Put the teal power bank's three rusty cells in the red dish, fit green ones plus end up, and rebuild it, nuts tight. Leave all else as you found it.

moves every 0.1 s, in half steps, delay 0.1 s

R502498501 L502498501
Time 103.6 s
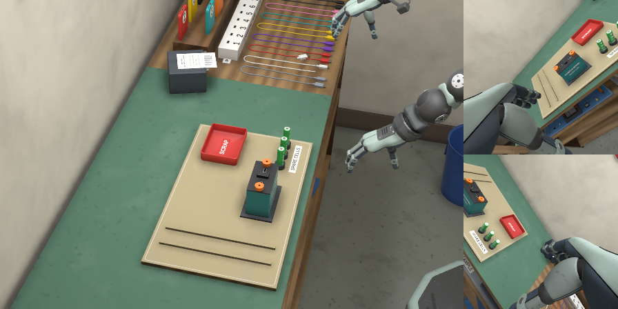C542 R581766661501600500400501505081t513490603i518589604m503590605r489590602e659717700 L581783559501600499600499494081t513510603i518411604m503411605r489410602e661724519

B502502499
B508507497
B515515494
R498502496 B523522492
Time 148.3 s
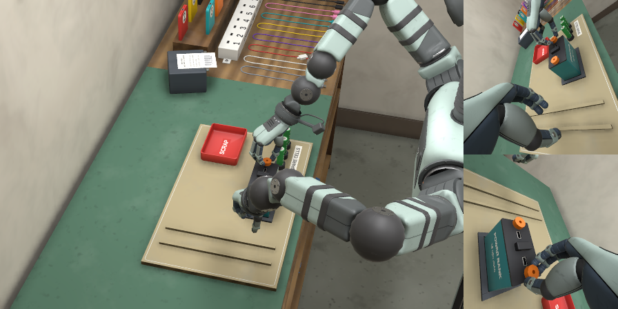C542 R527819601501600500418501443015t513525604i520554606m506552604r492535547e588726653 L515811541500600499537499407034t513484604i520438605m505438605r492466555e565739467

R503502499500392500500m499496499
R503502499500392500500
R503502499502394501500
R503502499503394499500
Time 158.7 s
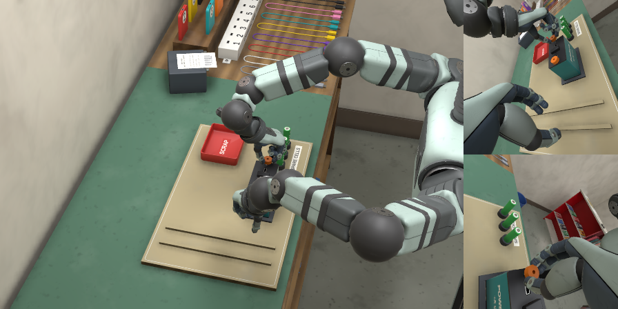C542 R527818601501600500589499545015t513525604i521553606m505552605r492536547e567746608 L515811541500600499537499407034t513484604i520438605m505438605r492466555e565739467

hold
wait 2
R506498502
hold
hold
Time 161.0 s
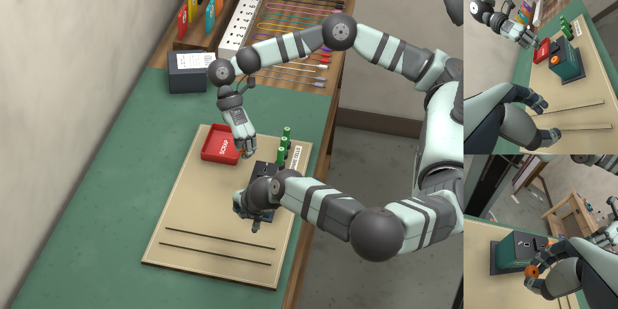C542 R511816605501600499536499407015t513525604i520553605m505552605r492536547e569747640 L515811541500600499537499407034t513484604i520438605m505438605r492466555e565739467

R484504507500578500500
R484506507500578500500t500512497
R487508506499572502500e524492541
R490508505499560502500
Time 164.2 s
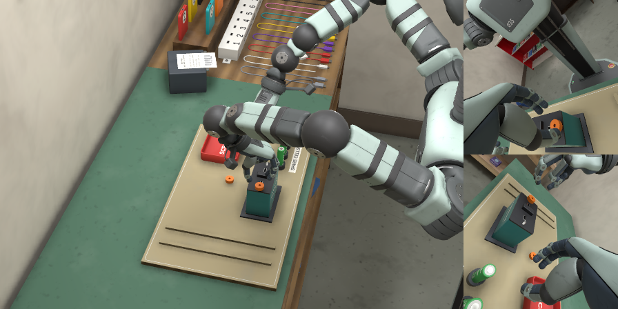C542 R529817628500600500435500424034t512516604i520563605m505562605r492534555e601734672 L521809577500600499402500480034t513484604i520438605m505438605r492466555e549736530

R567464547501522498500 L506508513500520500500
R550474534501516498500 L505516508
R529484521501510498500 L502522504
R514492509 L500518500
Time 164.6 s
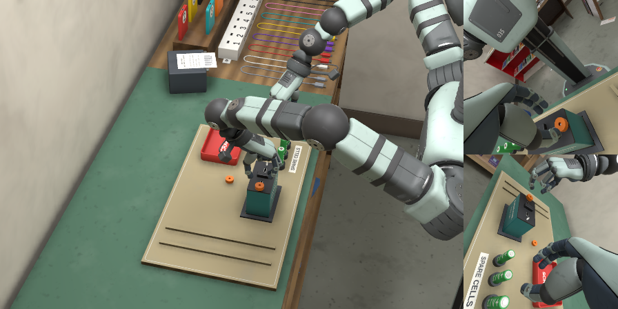C542 R539811636501600500426501433034t512516604i520563605m505562605r492534555e616733678 L522812579500600499401500489034t513484604i520438605m505438605r492466555e549738535

hold
hold
hold
hold
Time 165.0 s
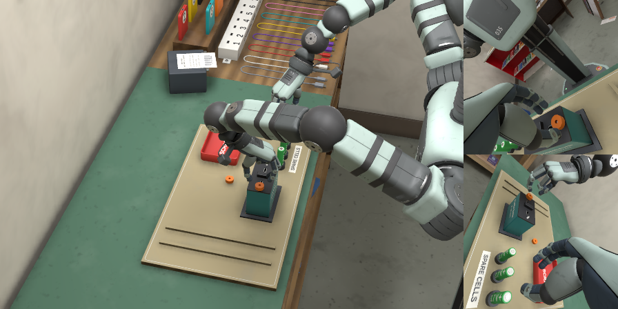C542 R540811637501600500426501433034t512516604i520563605m505562605r492534555e616733678 L521813579500600499401500488034t513484604i520438605m505438605r492466555e548739535

hold
R499498497 L500498496
R499498494 L502500494
hold
hold
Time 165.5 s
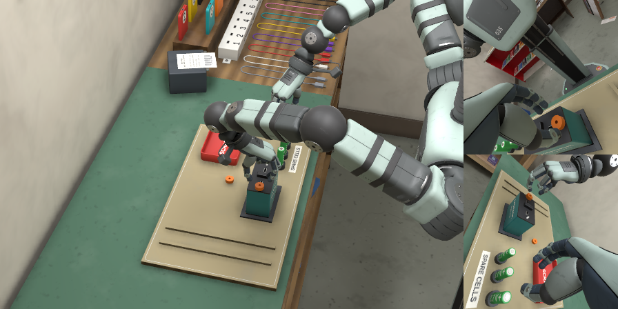C542 R539811636501600500426501433034t512516604i520563605m505562605r492534555e616732678 L521813579500600499401500488034t513484604i520438605m505438605r492466555e548739535

L502498497
hold
L501502498t500499500m500501500
L502508501t500491499i500504500m500504499r500500499
L502516501t500499500i500501500m500501500r500501500
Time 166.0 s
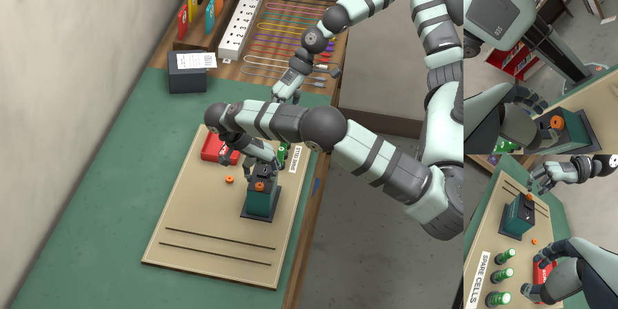C542 R539811636501600500426501433034t512516604i520563605m505562605r492534555e616732678 L521814579500600499401500488031t513482604i520439605m505439605r492466555e548739535

L502522501t500493499i500503499m500504499r500500499
L503524499t500503500i500499500m500499500r500500501
L502520497
L502512497t500503501m500498501
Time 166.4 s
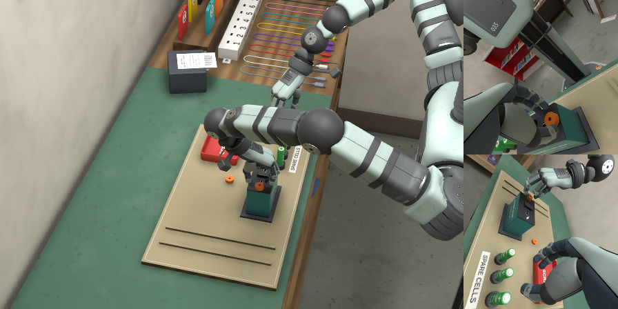C542 R539811636501600500426501433034t512516604i520563605m505562605r492534555e616732678 L521819580500600499401500488028t513481604i520440605m505440605r492466556e547742536

hold
hold
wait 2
Lt500496500i500503500m500504500
Lt500494500i500504500m500506500
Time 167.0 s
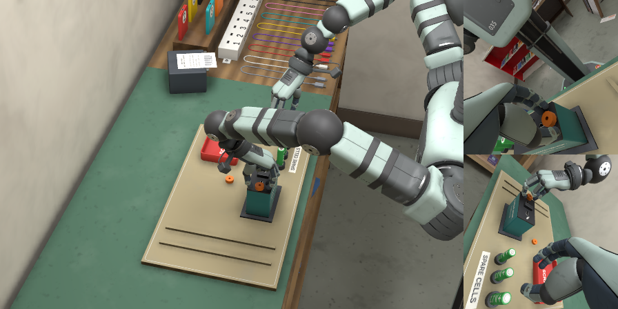C542 R539811636501600500426501433034t512516604i520563605m505562605r492534555e616732678 L521820580500600499401500488029t513481605i520440605m505440606r492466556e547742536

Li500504500
Lt500495500i500504500m500506500
Lt500496500i500505500
Lt500501500m500501500
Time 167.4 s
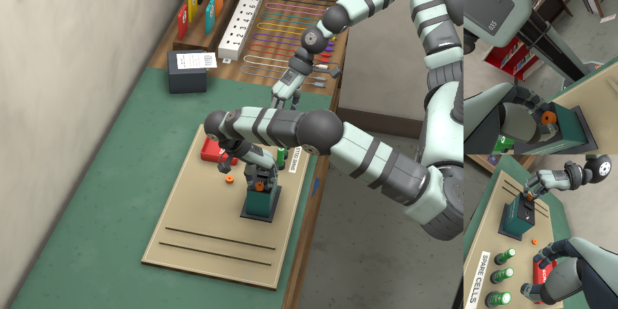C542 R539811636501600500426501433034t512516604i520563605m505562605r492534555e616732678 L521820580500600499401500488018t513476605i520445605m505446606r492466556e547742536

Lt500496499i500501500m500503499r500500499
Lt501490497i500502499m500505497r500500498
Lt501488497r500500497
Li499503499m500505498
Li499504499m499506498r500500498
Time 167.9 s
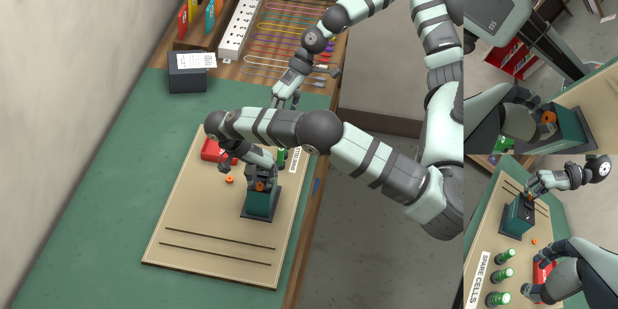C542 R539811636501600500426501433034t512516604i520563605m505562605r492534555e616732678 L521820580500600499401500488016t513474604i520446605m505446605r492466553e547742536

L502498497500498500500m499507498r500500498
L502500497500492500500r500500498
L502500497500486500500
L502500497502476501500r500500498
L501500498502464501500
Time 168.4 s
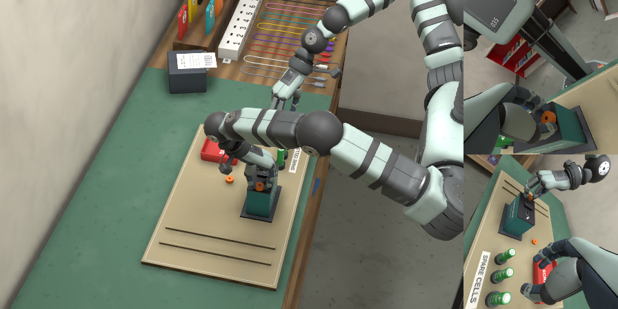C542 R540811636501600500426501433034t512516604i520563605m505562605r492534555e616732678 L521820580500600499402500481015t513474604i520446605m505447605r492466551e546742533

L501500498500442500500
L501500498500414500500r500499498e484504405
Re497506505 L499500497502394501500
L500498496502390501500t500489497
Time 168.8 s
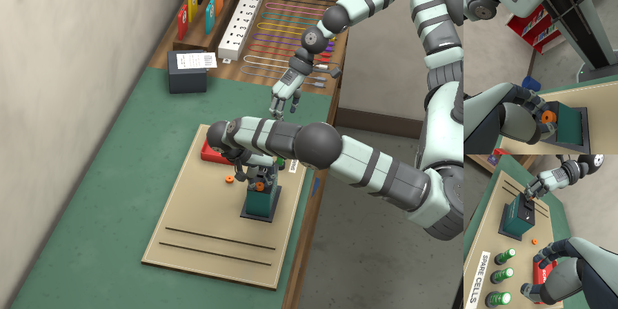C542 R539811636501600500426501433034t512516604i520563605m505562605r492534555e616733678 L521820580500600499424499435015t513474604i520446605m505447605r492466549e544742514

L499498497502390501500r500499499
L499498497500390500500t500488496i499505498m500507497
L499498497501388498500t500486496i499506498m500508497
L498500499502388501500t501486495i499507498r500499499
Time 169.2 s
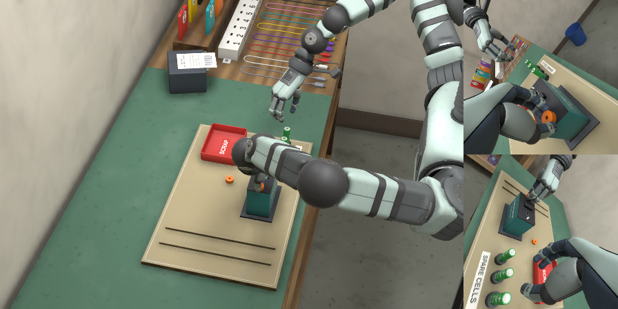C542 R540811636501600500426501433034t512516604i520563605m505562605r492534555e616733679 L522820579501600498496498400015t513474604i520446605m505447606r492465548e546742496

L500498500502390501500
L500498500502392501500e503472544
L500500500500394500500t500488496i499506498e498476574
L500500500500396500500t500491498i499504499m500506498
